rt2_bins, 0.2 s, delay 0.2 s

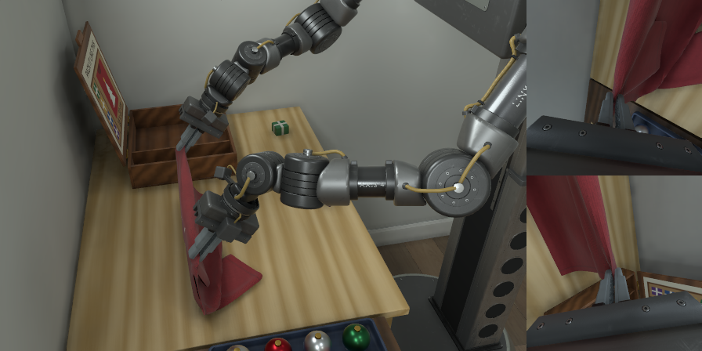R 693 -174 938, 61 0 -79, 79 0 61, 4. L 693 205 938, 62 0 -79, -79 0 -62, 6. Base. Camera 696 912 1610, -15 -80 -58, -98 20 -2

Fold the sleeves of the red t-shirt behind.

0 128 128 128 128 128 128 252 128 128 128 128 128 128 238 128 128 128
